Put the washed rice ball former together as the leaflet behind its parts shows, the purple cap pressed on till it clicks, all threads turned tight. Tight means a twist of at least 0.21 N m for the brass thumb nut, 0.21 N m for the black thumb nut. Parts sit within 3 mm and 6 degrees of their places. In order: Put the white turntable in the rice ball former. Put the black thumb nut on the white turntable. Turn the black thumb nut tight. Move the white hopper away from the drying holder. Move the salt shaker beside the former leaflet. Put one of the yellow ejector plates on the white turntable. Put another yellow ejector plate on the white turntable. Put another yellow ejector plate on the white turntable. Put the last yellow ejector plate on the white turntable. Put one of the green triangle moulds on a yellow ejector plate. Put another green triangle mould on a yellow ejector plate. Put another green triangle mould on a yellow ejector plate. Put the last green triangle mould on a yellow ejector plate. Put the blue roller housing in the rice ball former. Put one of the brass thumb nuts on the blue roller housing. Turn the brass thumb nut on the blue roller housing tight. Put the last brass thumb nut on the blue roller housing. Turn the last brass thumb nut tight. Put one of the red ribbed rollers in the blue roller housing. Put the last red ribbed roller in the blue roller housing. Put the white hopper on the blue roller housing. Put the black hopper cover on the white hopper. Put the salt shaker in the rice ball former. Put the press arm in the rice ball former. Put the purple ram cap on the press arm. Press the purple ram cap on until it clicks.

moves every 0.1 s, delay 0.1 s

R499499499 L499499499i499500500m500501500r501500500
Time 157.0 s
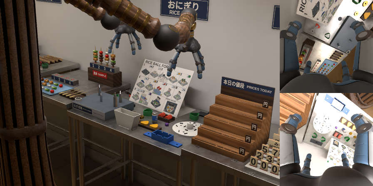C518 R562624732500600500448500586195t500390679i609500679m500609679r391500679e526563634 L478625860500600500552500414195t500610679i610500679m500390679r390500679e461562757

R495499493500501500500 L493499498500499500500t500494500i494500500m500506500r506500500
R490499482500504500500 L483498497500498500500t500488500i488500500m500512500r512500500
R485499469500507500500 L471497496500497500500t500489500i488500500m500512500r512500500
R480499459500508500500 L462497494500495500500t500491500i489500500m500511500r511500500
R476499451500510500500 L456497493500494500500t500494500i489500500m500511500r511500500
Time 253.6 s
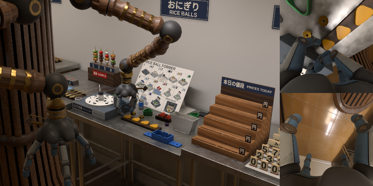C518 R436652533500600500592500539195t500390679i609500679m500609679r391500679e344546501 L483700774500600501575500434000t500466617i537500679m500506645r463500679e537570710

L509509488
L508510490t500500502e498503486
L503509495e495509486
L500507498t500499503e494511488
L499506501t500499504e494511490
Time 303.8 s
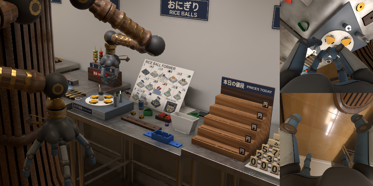C518 R436652533500600500592500539195t500390679i609500679m500609679r391500679e344546501 L455668826495600504577506436010t500505666i534500679m500475675r466500679e520594741

L501496519500531499500t500524505i512500500e486513508
L502500519500530499500t500511500
L501503518499530499500t500501498
L501504518499530499500t500499498r499500500
L501507518500530499500
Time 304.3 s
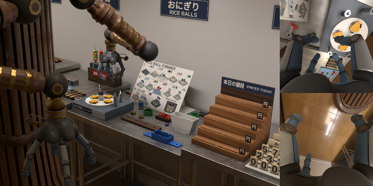C518 R436652533500600500592500539195t500390679i609500679m500609679r391500679e344546501 L456666836499600504528504404078t500549679i549500679m500451679r451500679e511603745

L502509517500531500500e482514507
L501511517500531500500e482513508
L501513516500530499500e481513508
L501515515500530499500e480513507
L501516516500530500500e480512507
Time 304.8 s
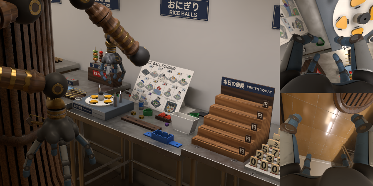C518 R436652533500600500592500539195t500390679i609500679m500609679r391500679e344546501 L457671845501600502469502405078t500549679i549500679m500451679r451500679e500611750

L501517516500530500500e480511507
L501518515500531500500e481510506
L501519514500531500500
L502520514500530500500
L501520513501528500500
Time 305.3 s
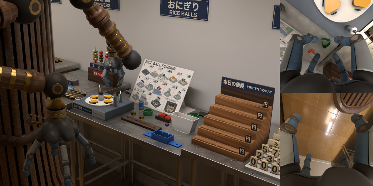C518 R436652533500600500592500539195t500390679i609500679m500609679r391500679e344546501 L458681854501600500420500440078t500549679i549500679m500451679r451500679e489616755

L501520512501526500500
L500520511501522500500
L500520509501517500500e492502506
L500519506501511499500
L500516504501506499500
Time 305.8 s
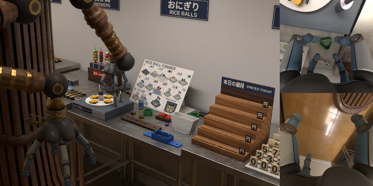C518 R436652533500600500592500539195t500390679i609500679m500609679r391500679e344546501 L459693860500600499402499482078t500549679i549500679m500451679r451500679e481619759

L499511502
L499505501
hold
hold
hold
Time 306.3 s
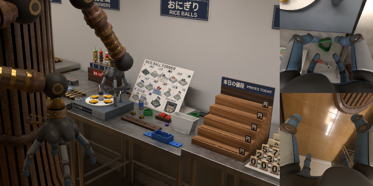C518 R436652533500600500592500539195t500390679i609500679m500609679r391500679e344546501 L460698861500600500401500488078t500549679i549500679m500451679r451500679e479620760

hold
L499506499t500495500i495500500m500506499r506500500
L499511499500500501500
L499512500t500495500i495500500m500506500
L500510500t500495500i495500500m500505500r506500500
L499507500t500495500i495500500m500505500r506500500
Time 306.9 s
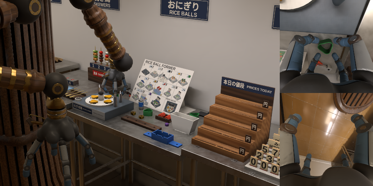C518 R436652533500600500592500539195t500390679i609500679m500609679r391500679e344546501 L460702861499600500401499487068t500544679i545500679m500456679r456500679e478620759

L499504500t500495500i495500500m500505500r506500500
Lt500495500i495500500m500505500r506500500
Lt500495500i495500500m500505500r506500500
Lt500495500i495500500m500505500r506500500
Lt500495500i495500500m500505500r506500500
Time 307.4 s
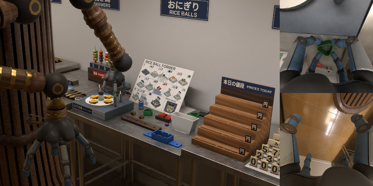C518 R436652533500600500592500539195t500390679i609500679m500609679r391500679e344546501 L460704861499600500401499487053t500536679i538500679m500463679r464500679e477621759

Lt500501500i495500500m500501500r506500500
Lt500499499i498500499m500502499r503500499
Lt500496498i494500497m500507497r507500496
Lt500492497i490500495m500512495r511500494
Lt500491497i487500495m500514495r513500494
L499494500m500513495
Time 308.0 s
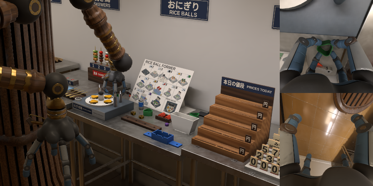C518 R436652533500600500592500539195t500390679i609500679m500609679r391500679e344546501 L460704861499600500401499487049t500534678i534500679m500465679r468500679e477621759

L499487500
L499477500500499500500
L498468498500497500500e509496499
L495458494500492500500e512495497
L491451488500487500500e513495495
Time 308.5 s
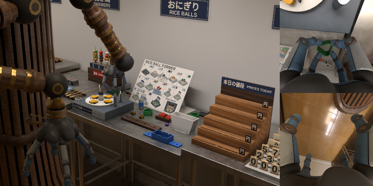C518 R436652533500600500592500539195t500390679i609500679m500609679r391500679e344546501 L459695860499600500401499485048t500533679i534500679m500466679r469500679e480620758

L485449480499480499500e514496493
L480451474499475499500e514497492
L476458468499472500500e513498490
L475464465499471500500e520491491
L473474464498471500500e533479496
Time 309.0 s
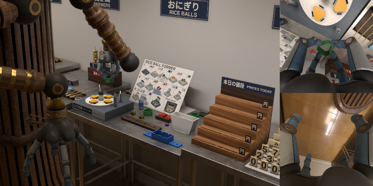C518 R436652533500600500592500539195t500390679i609500679m500609679r391500679e344546501 L449667846500600501418501443048t500533679i534500679m500466679r469500679e487619753

L472484462498471500500e542469502
L471496460498470500500e543463505
L472508460498471501500e533469504
L476522466498474501500e517485498
L481532474498478501500i489499495r511499495e505497495
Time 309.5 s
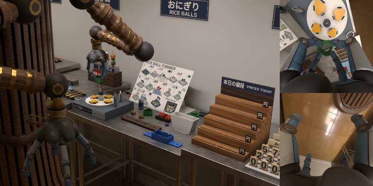C518 R436652533500600500592500539195t500390679i609500679m500609679r391500679e344546501 L435663825501600501460502409048t500533679i534500679m500466679r469500679e507604752

L487535484498485501500e500502494
L494533492499492500500e498504495
L497526497500496500500
L499518500
L499510500
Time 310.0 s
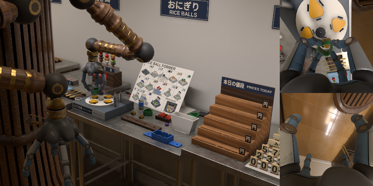C518 R436652533500600500592500539195t500390679i609500679m500609679r391500679e344546501 L430680819501600500479500402048t500533679i534500678m500466679r469500679e507605750

L499505500
hold
hold
hold
L498501500499500500500
L497502500499498501500t500491496r511498496
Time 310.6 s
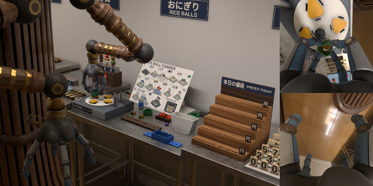C518 R436652533500600500592500539195t500390679i609500679m500609679r391500679e344546501 L430682819500600500479500402048t500533679i534500678m500466679r469500679e506606749

L497503500499498501500
L499504500
L499505500
L500505501500501500500
L500505501
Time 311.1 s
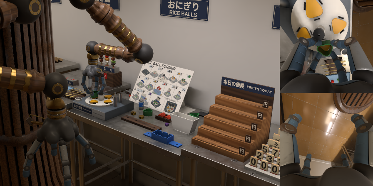C518 R436652533500600500592500539195t500390679i609500679m500609679r391500679e344546501 L430684818499600499481499402047t500533678i534500678m500465679r469500679e506606749

L500505500
L499504500
L499503500
Li489498496m499514494
hold
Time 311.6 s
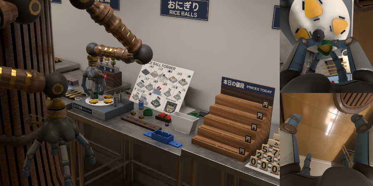C518 R436652533500600500592500539195t500390679i609500679m500609679r391500679e344546501 L430687818499600499480499402047t500533678i534500678m500465679r469500679e505607748

hold
Lt500496498i495500498m500507497r506499498
Lt500501500i500501500m501500500r501500500
Li501500500m500499500r499500500
Lt500502500i502500500m500499500r498500500
Lt500502500i502500500m500498500r498500500
Lt500503500i503500500m500498500r497500500
Li503500500m500497500
Lm500498500
Lm500499500
